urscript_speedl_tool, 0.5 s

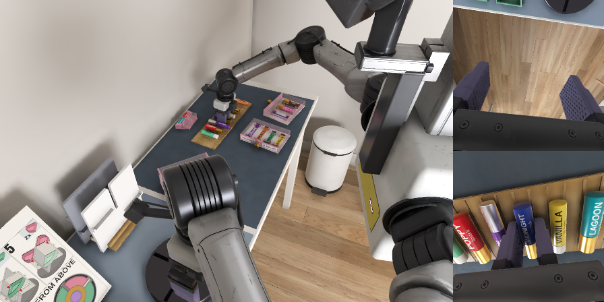R -25 811 1063, -8 100 4, 46 0 89, 19. L -40 469 248, -2 100 0, 47 1 88, 94. Base. Camera 834, -1 68 73, 100 1 0

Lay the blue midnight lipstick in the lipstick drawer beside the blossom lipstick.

speedl(in_tool([0.000, 0.003, -0.037, -0.01, 0.00, 0.09]), a=5) # right
rq_move(221) # right
speedl(in_tool([0.000, 0.000, 0.000, 0.00, 0.00, 0.00]), a=5) # left
rq_move(0) # left
set_base([0.000, 0.000, 0.000])
